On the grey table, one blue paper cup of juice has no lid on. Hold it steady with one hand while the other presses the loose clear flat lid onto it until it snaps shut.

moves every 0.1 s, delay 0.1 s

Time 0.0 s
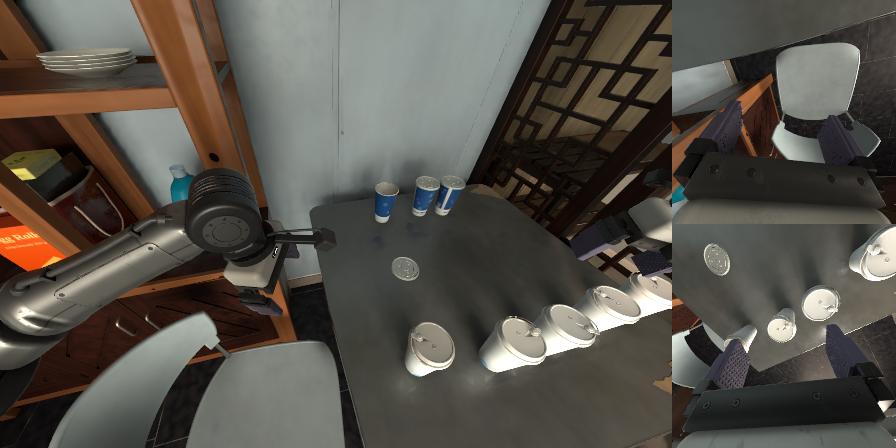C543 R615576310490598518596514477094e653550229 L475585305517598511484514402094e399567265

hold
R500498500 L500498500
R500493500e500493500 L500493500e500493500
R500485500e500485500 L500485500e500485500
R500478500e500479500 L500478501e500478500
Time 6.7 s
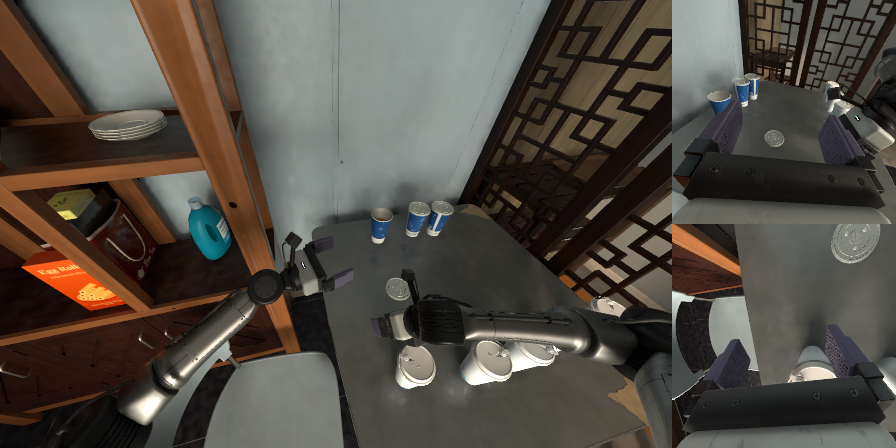C543 R536643313476589539595513529094e627596280 L502609339587496549549502413094e408619256

L466550527494469487500
L463554521492469490500e510531478
L462557514491470492500e509528478
L463559508490471495500e509525479
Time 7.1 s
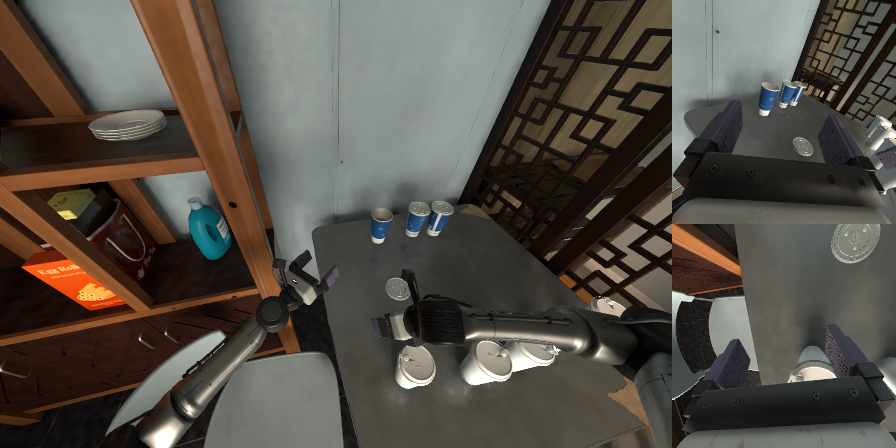C543 R536643313476589539595513529094e627596280 L488629349557490581580484442094e412634247

L465557502490474498500e509522480
L468554497490477499500e508519481
L471549493490480500500e507516483
L476542491491483501500
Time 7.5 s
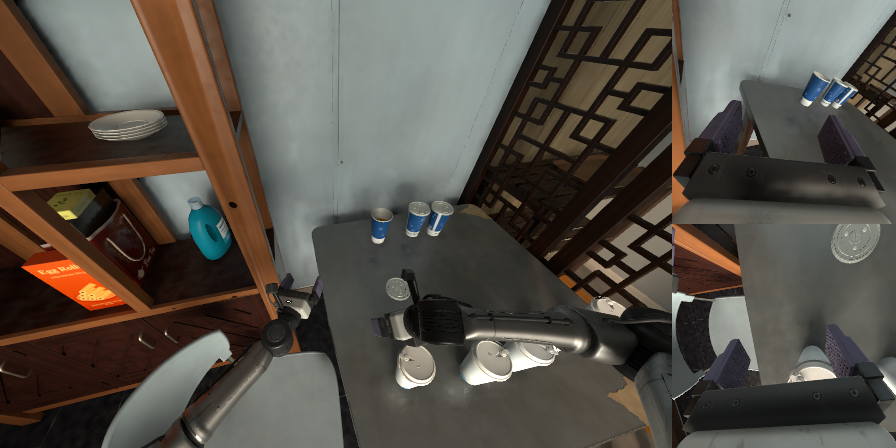C543 R536643313476589539595513529094e627596280 L474652349525501597594475476094e415643239

L481534491493486501500
R500500500 L486526493494490501500
L491518495496493501500
L495508497
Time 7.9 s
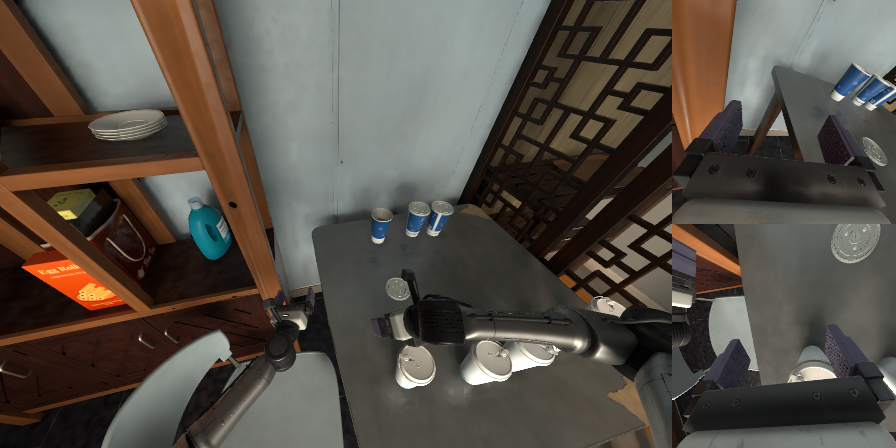C543 R536643313476589539595513529094e627596280 L467665346508511599597475495094e418648233

hold
hold
hold
B502500497
B510500488
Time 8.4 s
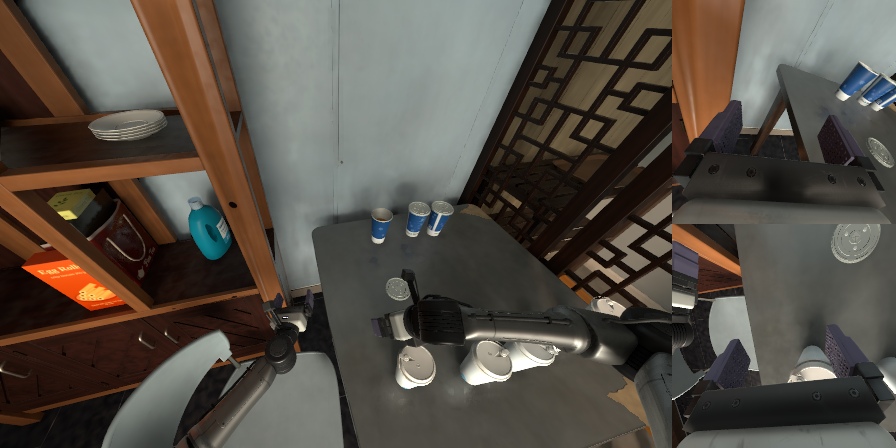C543 R536643313476589539595513529094e627596280 L466667345506512599597476497094e418649232

L500500501 B521499474
L500499504500500500500 B534499459
L501498505 B545501446
B555503435
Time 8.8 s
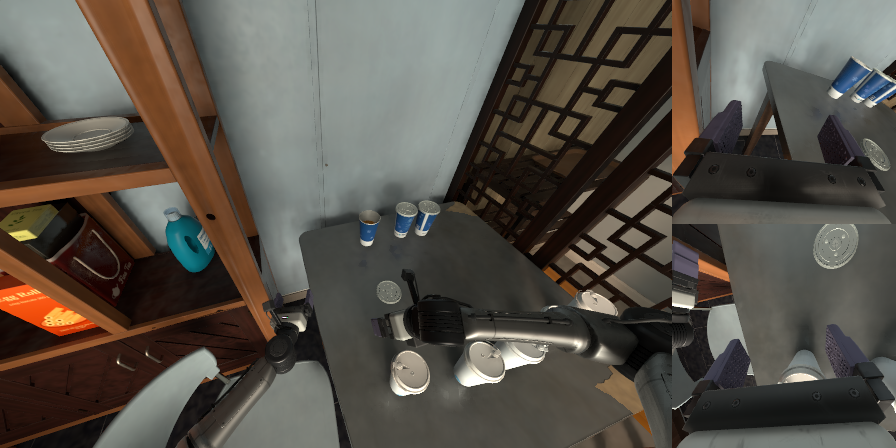C543 R536643313476589539595513529094e626596281 L466667345506512599597476497094e418649229

B561505428
B564508424
B564512423
B561515425
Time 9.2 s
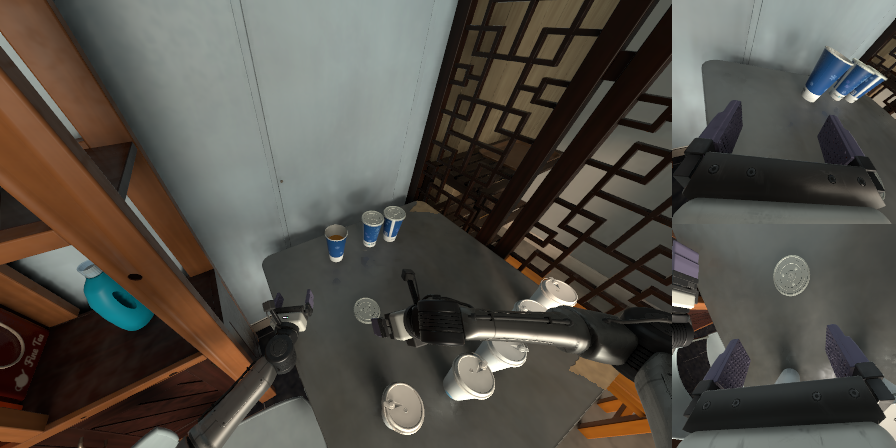C543 R536643313476589539595513529094e626596281 L466667346506512599597476497094e419649227

B555517431
B547517440
B538515450
B527512464
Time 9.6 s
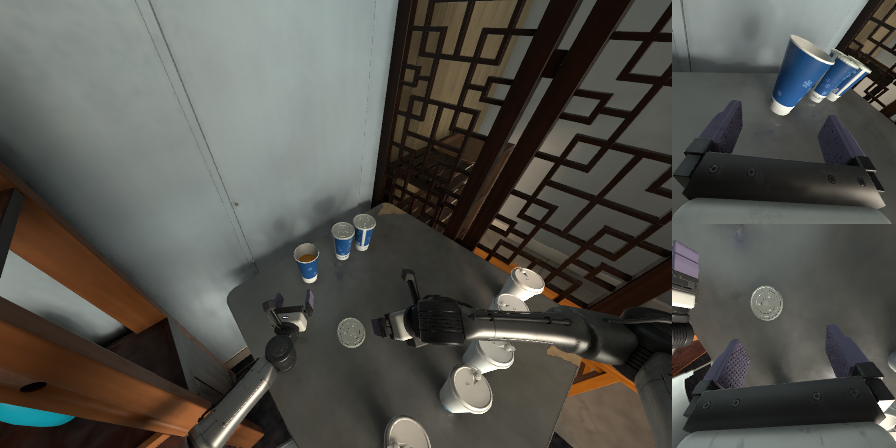C543 R535643313476589539595513529094e627596281 L466667346506512599597476497094e419649229

B515508478
hold
hold
hold
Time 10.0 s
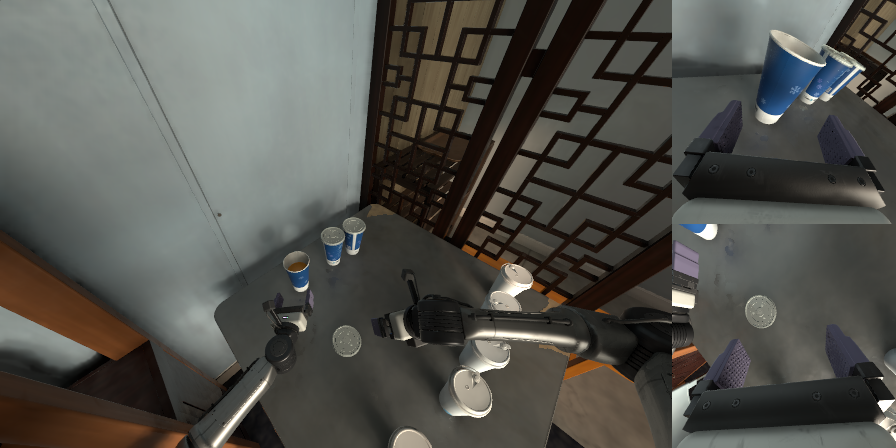C543 R535643313476589539595513529094e627596280 L466667346506512599597476497094e419649233

hold
hold
hold
hold
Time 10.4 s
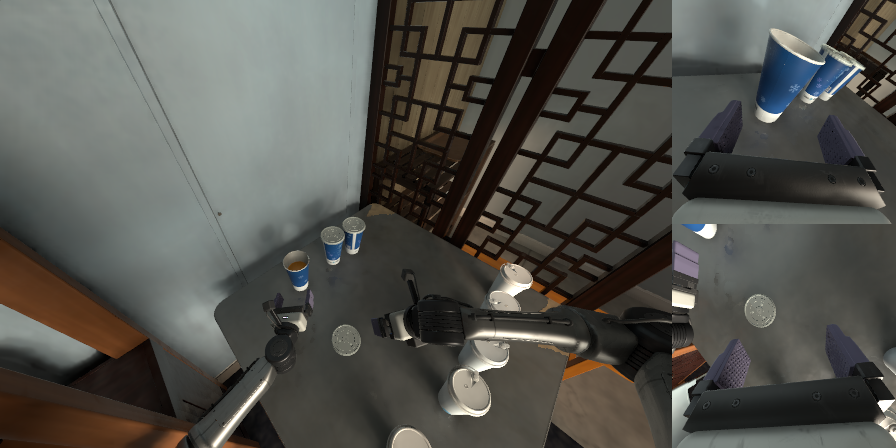C543 R536643313476589539595513529094e627596280 L466667346506512599597476497094e418649233

hold
hold
hold
R491509500501498500500 L499501502501500504500
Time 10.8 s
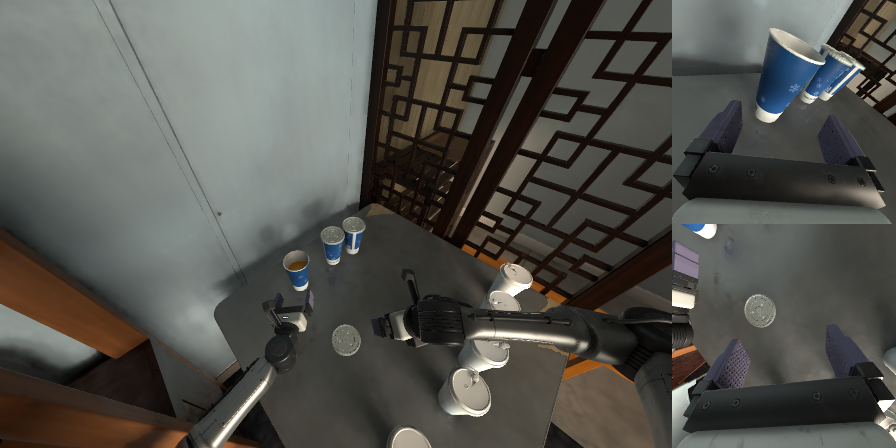C543 R536643313476589539595513529094e627596280 L466667346506512599597476497094e418649233

R481519499503496500500 L499503504503500508500
R470530499504494499500 L498504505504501512500
R465536499506493499500 L497504505504501513500
R463542500507492499500 L498503505504500511500
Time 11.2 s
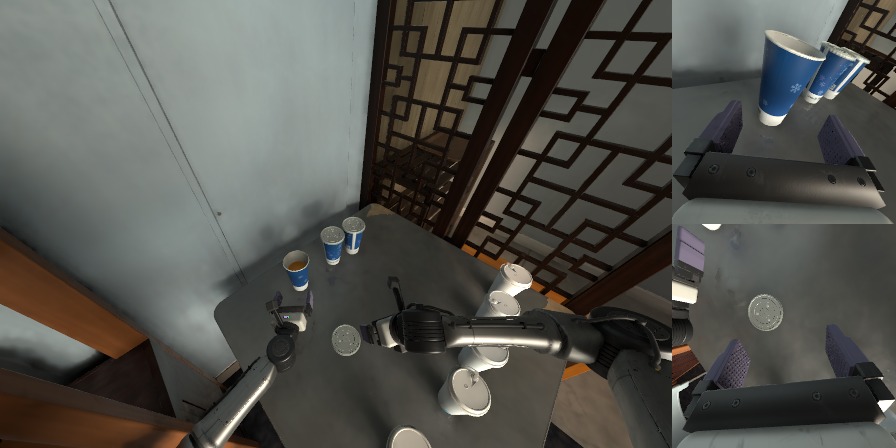C543 R527652313474587541593510536094e621601283 L465668347505509599599488496094e419648233

R465543501507491499500 L499503504503500508500
R471542502507491498500 L500502502502500506500
R477537503507492498500 L499501501
R484530504506494499500 L499500501
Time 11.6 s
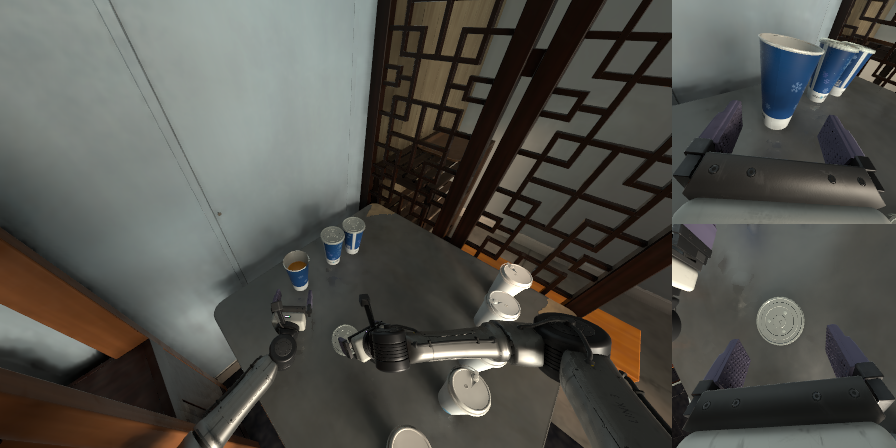C543 R514669313471584546588504547094e608614287 L465669348505505600600499495094e421648235

R490523504504495499500 L500500501500500501500
R495514504503497500500
R497509502502498500500 L500500500500500500500
R499505501
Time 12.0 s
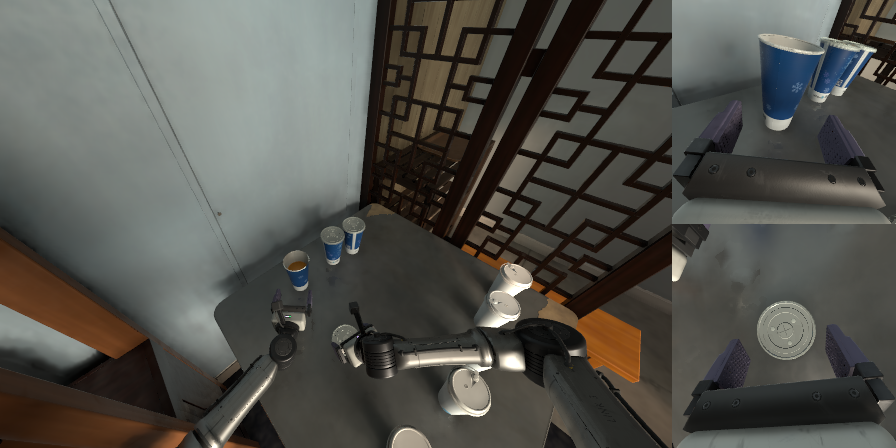C543 R510678315469581549585501553094e603619287 L465669349504505600600500495094e421648235

hold
hold
hold
R500508500 L499505502
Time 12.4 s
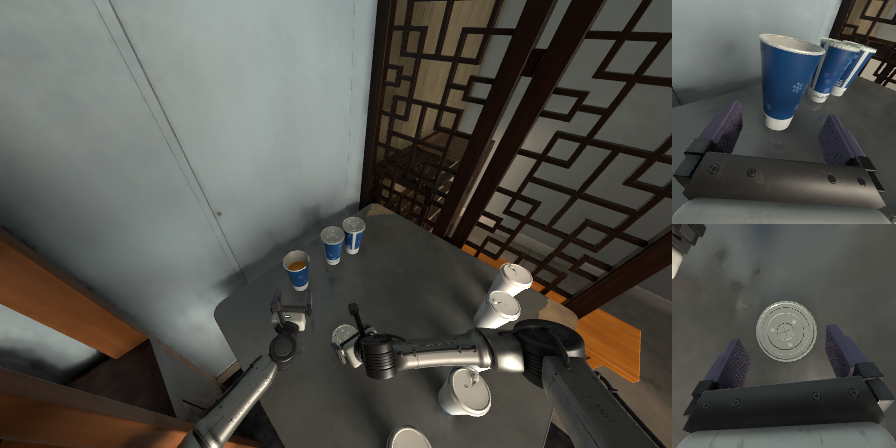C543 R509679315469581549585500553094e602620287 L465669349505505600600500495094e421648235

R499517501 L498509506
R499519501 L499511514
R498513503 L500509522
R498509505 L501505525
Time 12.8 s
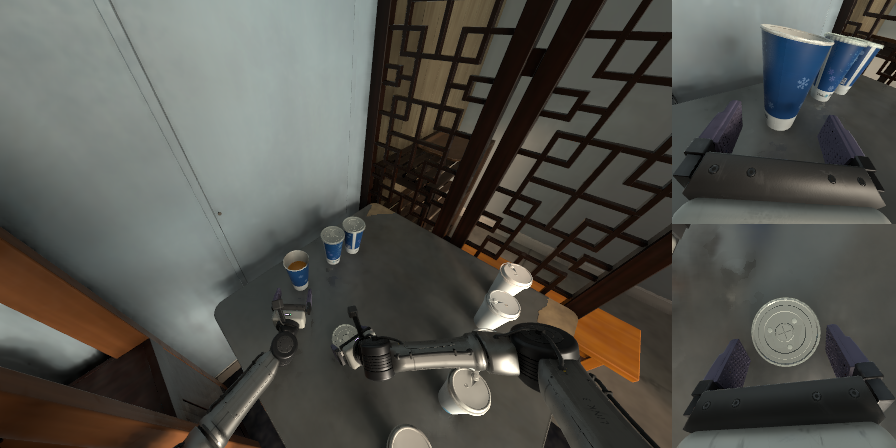C543 R509685316469581549585500553094e601622286 L464672353505505600600500495094e424648237

R497506507 L501500524e514488521
R494504508 L501500524e515485523
R493502509 L500501526
R493500510 L502502525
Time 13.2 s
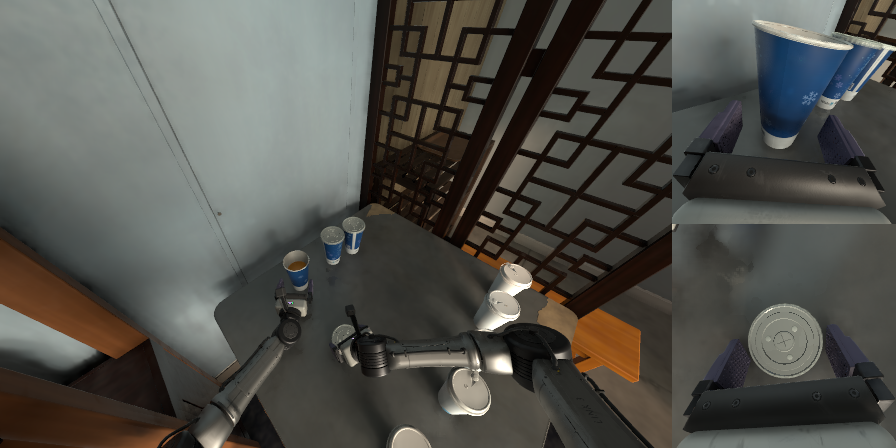C543 R507687318469581549585500553094e599623286 L465673363505505600600500495094e430643246

R495500510 L501501522500500500473
R495501507 L501501515
R497500504 L500501509
L500500505
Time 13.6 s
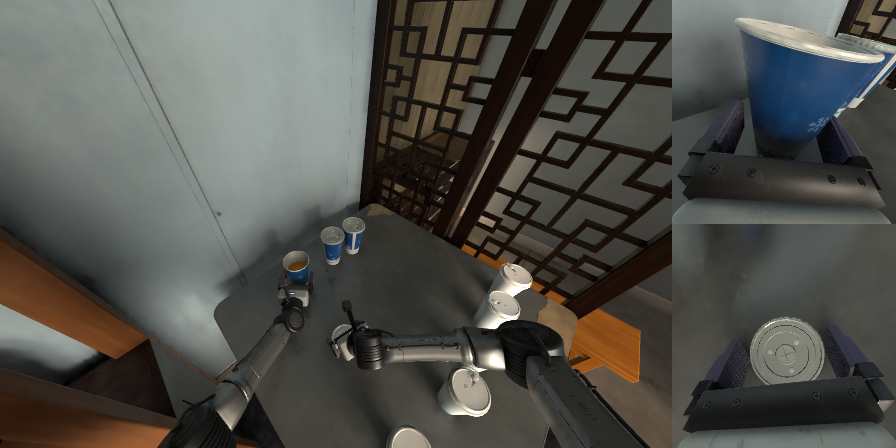C543 R505687322469581549585500553094e596623288 L465674371505505600600500495085e438637254

R498500502 L499500503
L499500502
hold
hold
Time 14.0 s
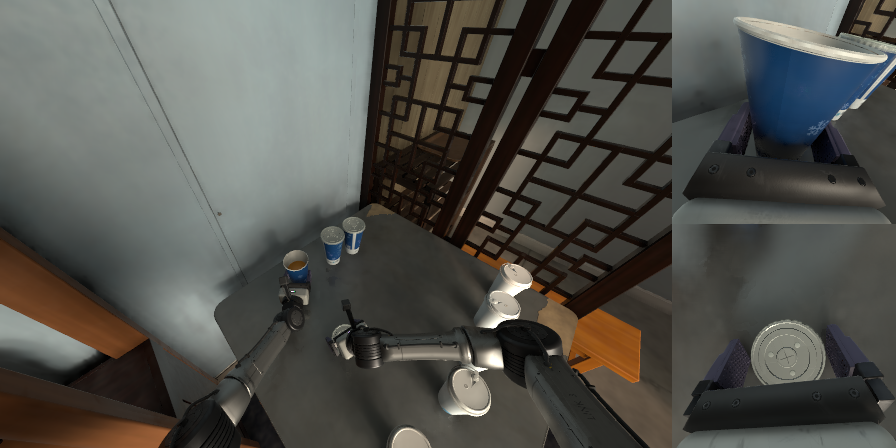C543 R505687322469581549585500553094e596623288 L465674372505505600600500495070e441635256

R500500500500500500460 L500500500
R500500500500500500460
R500500500500500500460
hold
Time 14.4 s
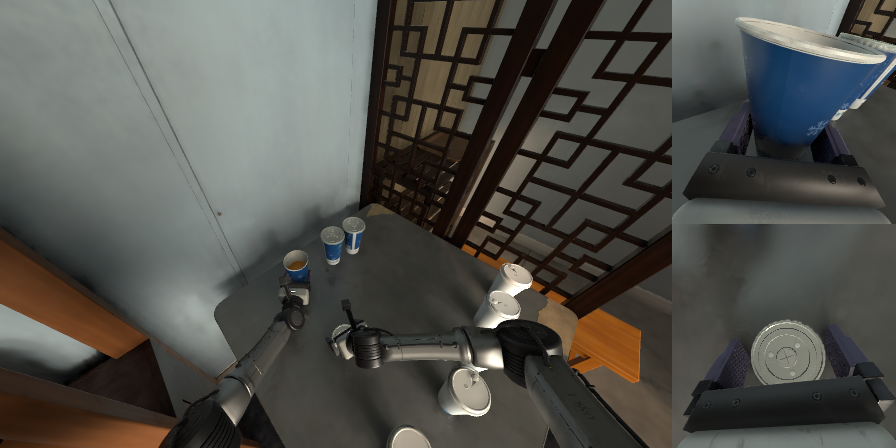C543 R505687322469581549585500553092e596623288 L465674372505505600600500495069e441635256

R500500500500500500490
R500500500500500500490
R500500500500500500490
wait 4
R500495500
R500487500
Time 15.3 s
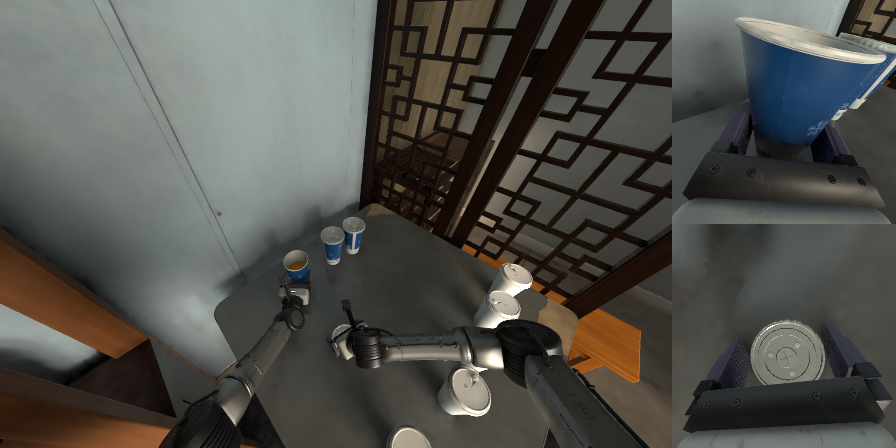C543 R505687322469581549585500553091e596623288 L465674372505505600600500495069e441635256

R500476501
R500466501
R497455504500501500500
R494449508500504500500
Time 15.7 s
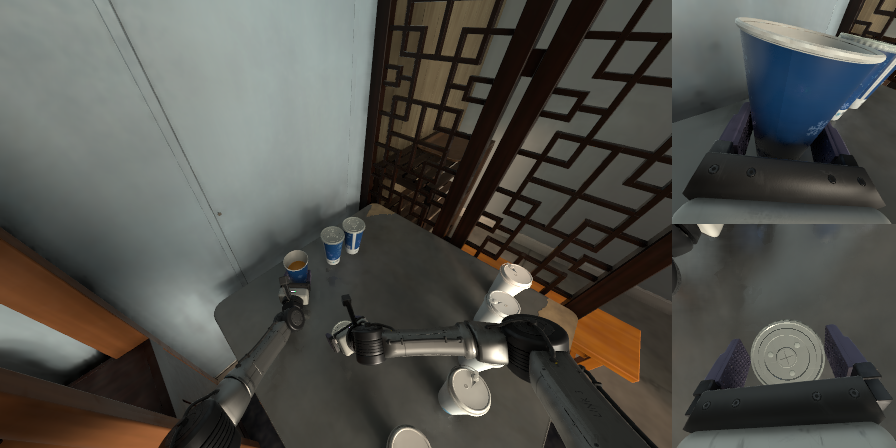C543 R505678322469581550585500553091e598619290 L465674372505505600600500495069e441635256

R488448515500506500500
R483450521500508500500
R477456529500509500500
R473462533500509500500
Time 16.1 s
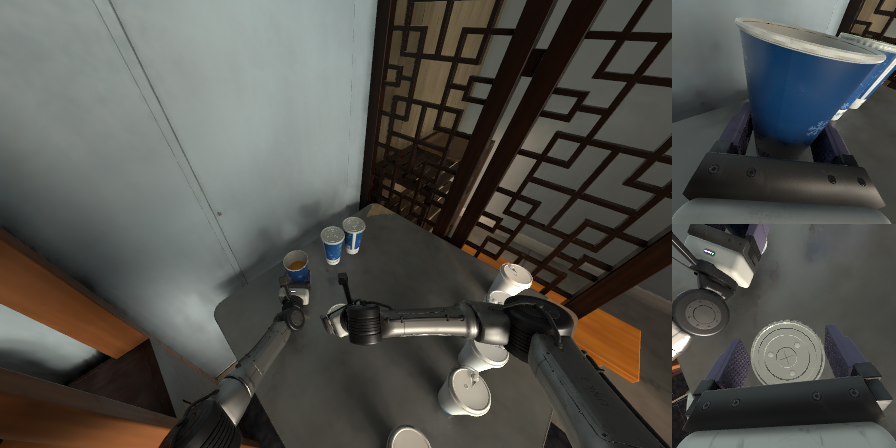C543 R501657328473581552589500546091e594610296 L465674372505505600600500495069e441635256

R470470538500509500500
R468476540500509500500
R466484543500509500500
R464489544501509500500
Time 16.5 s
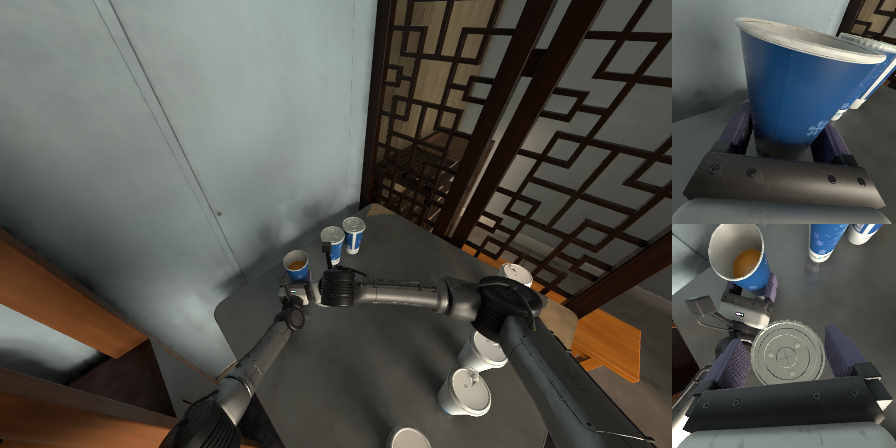C543 R489644343480581555594500535091e579604303 L465674372504505600600500496069e441635256

R464496544501509500500
R465501543501508500500
R469506539501507500500
R473507533501507500500
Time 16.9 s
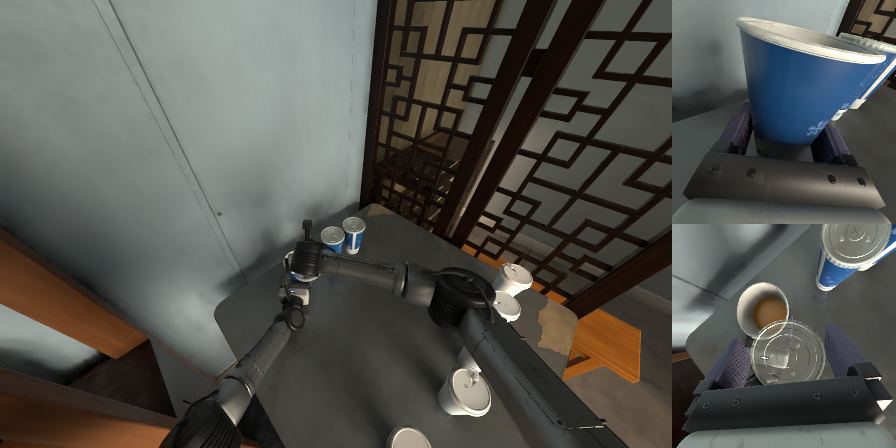C543 R474642361487581557597500523091e556601305 L465674372504505600600500496069e441635256

R480508525501506500500
R486507518501504500500
R492505511
R496503506
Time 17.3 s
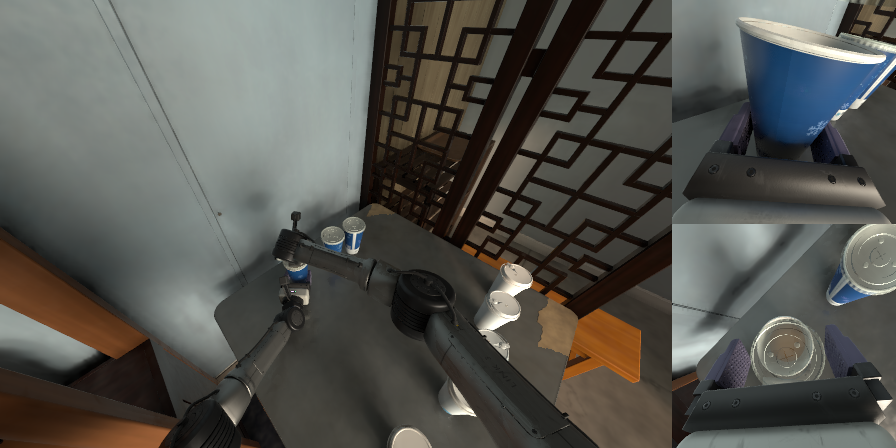C543 R465644372492581558599500514091e538599302 L465674372505505600600500495069e441635256

R498502503
R500502502500501500500
hold
hold
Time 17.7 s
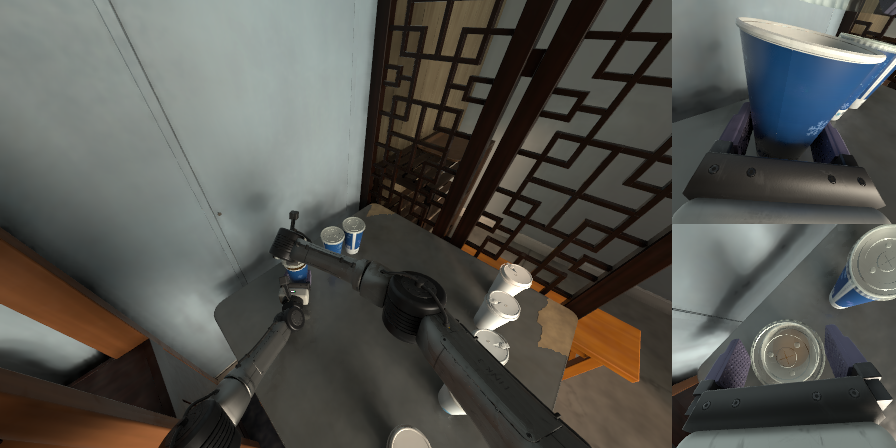C543 R464645374492581558599500514091e535599301 L465674372505505600600500495069e441635256

R500500500
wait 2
R502503499
R503506498
R502508498
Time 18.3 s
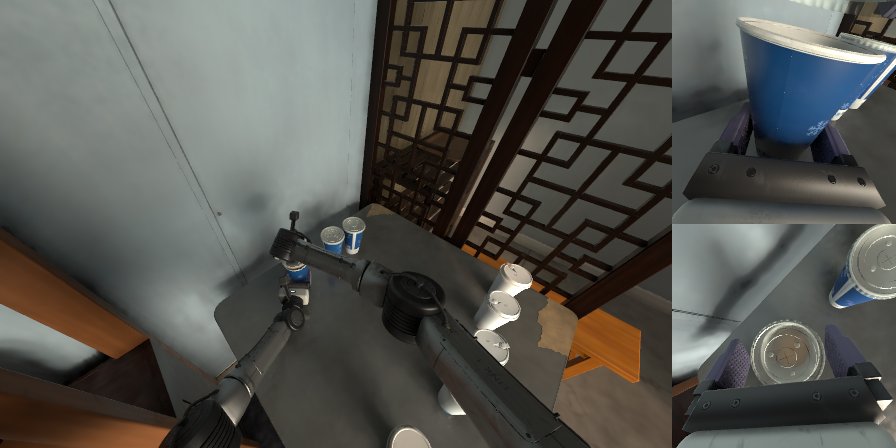C543 R465646374493581558599500513091e535599301 L465674372505505600600500495069e441635256

R500507498
R499507499
R500507500
R500507500
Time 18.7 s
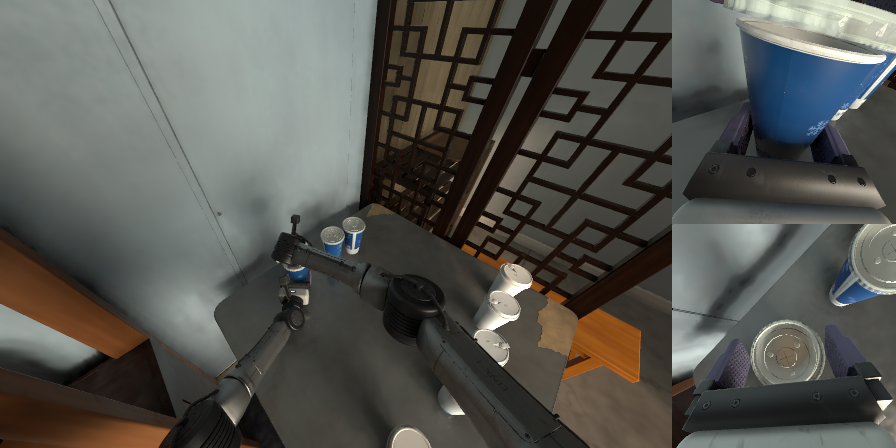C543 R465649373492581558599500513091e535601301 L465674372505505600600500495069e441635256

R501507499
R501509499
R501510499
R501512499
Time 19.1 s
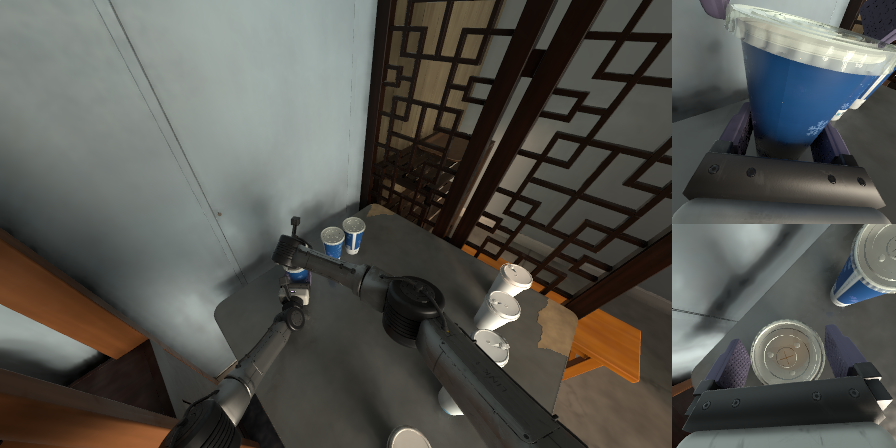C543 R465650373492580559599500513092e535602300 L465674372505505600600500495069e441635256

R501511497
R502512496
R502513496
R502514496
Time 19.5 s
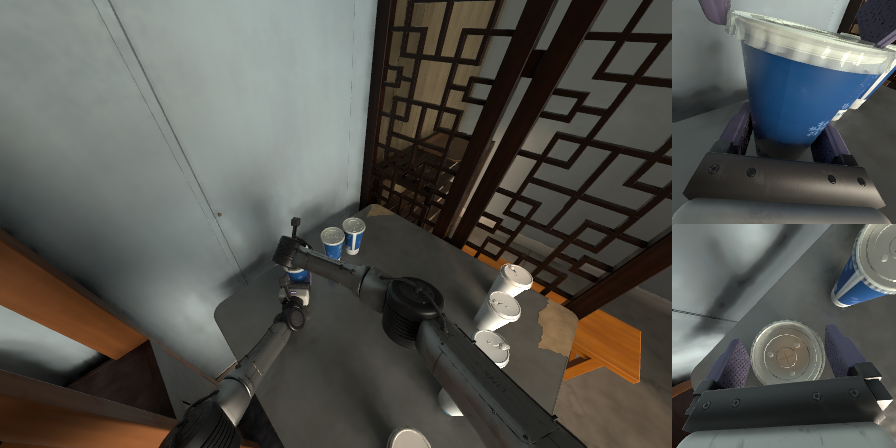C543 R465651373492580559599500513092e535603300 L465674372505505600600500495069e441635255

R502515496
hold
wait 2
R501504498499500500500
R501506498499500500510
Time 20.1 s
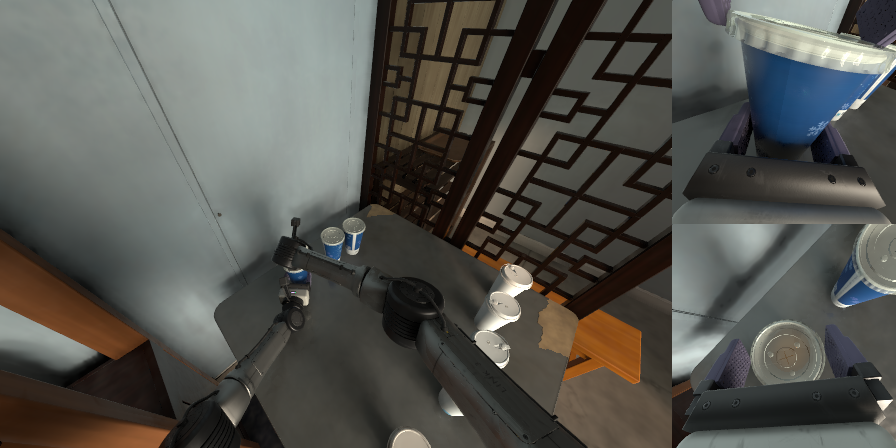C543 R465651373492580559599500513092e535603300 L465674372505505600600500495069e440636255

hold
R501507498
hold
R500501500499500500500
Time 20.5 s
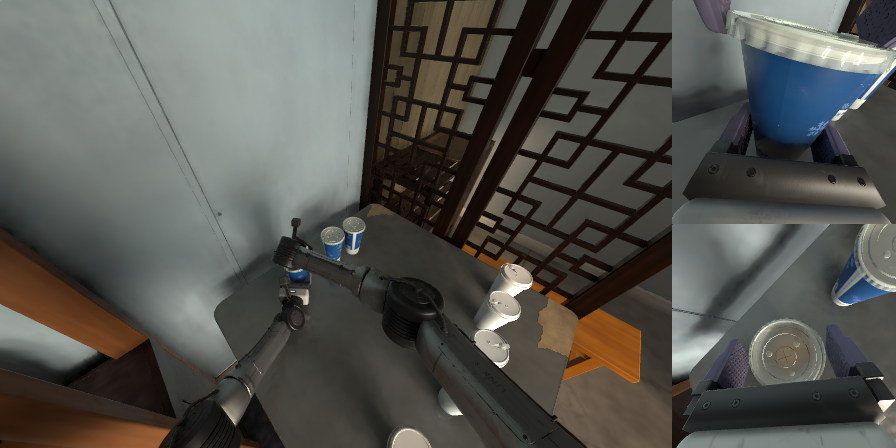C543 R465652373492581559599500514094e535603300 L465674372505505600600500495069e441635256

hold
hold
hold
hold
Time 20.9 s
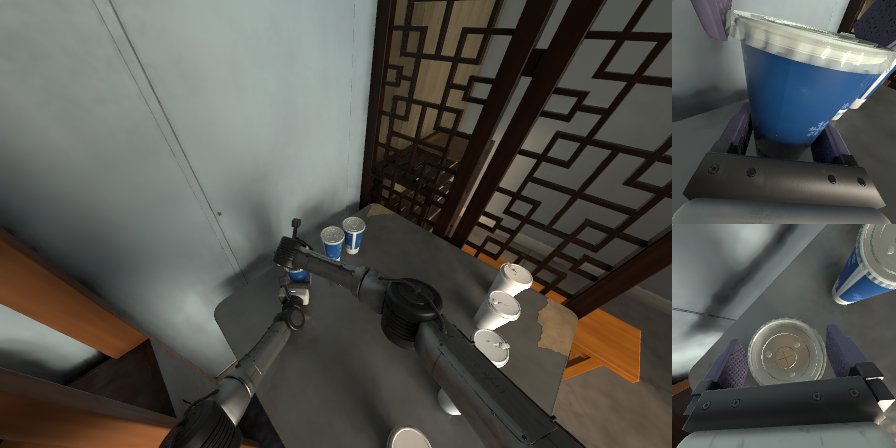C543 R465653373492581558599500513094e534603300 L465674372505505600600500495069e441635256

R500493500
R500485500 L500500501
R500475500
R501469498
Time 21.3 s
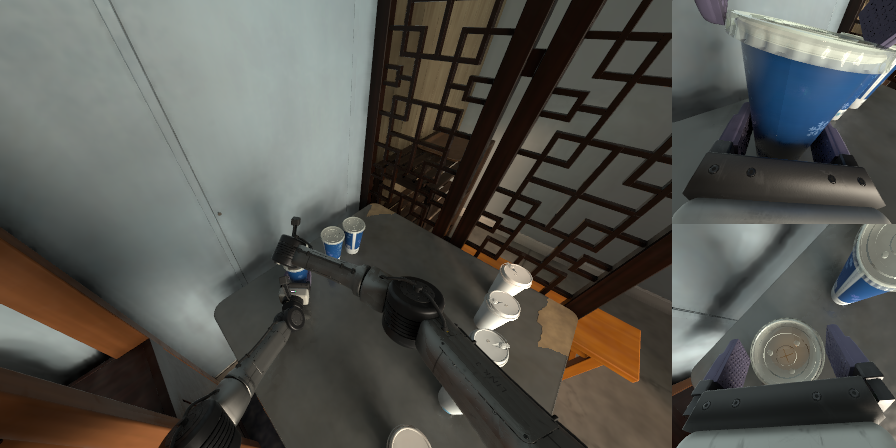C543 R465650373492581558599500514094e535602301 L465674372505505600600500495069e441635256

R501463490
R503462481
R504464471
R505469467
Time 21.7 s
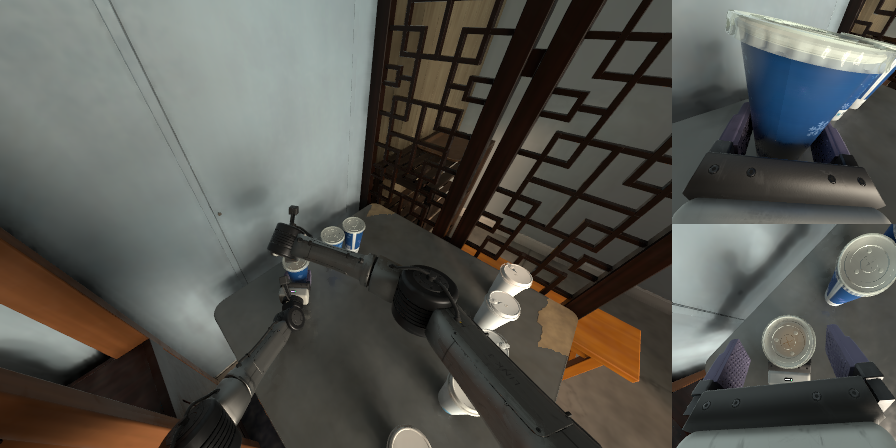C543 R465635369492581558599500514094e541597304 L465674372505505600600500495069e441635256

R505477469
R504485475 L500500500500500500525
R502494485
hold
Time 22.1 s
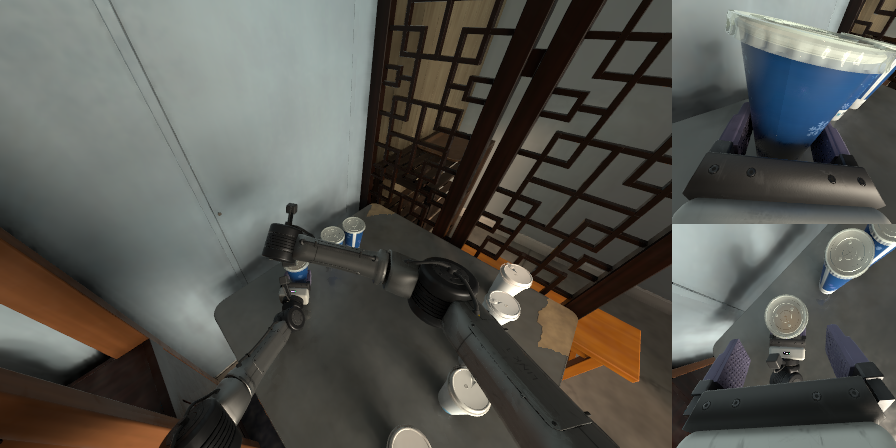C543 R467625357492581558599500514094e549594306 L465674372505505600600500495069e441635256

R500501500
hold
L500500500
L500500499
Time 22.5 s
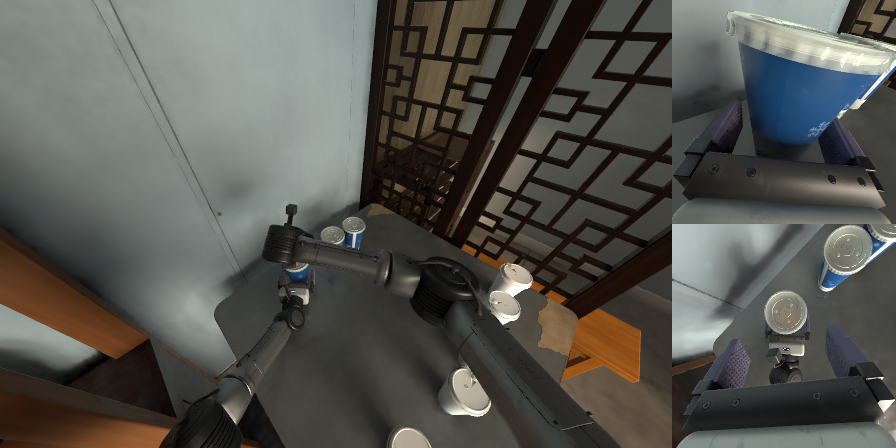C543 R467625356492581558599500513094e549594306 L465674372505505600600500495094e441635256

L500500494
L499501487
L498500475
L498499464
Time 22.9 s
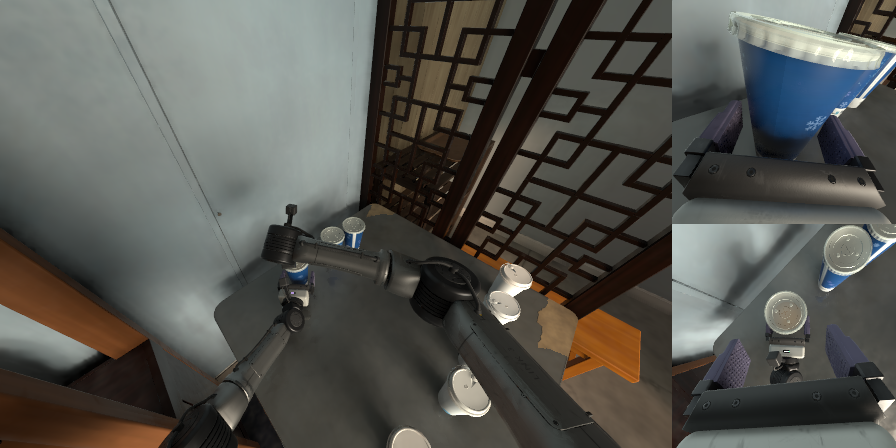C543 R467625356492581558599500514094e549594306 L465674370504505600600500496094e438638253

L498495456e468526458
L498492455e468520461
L499490462
L499491472
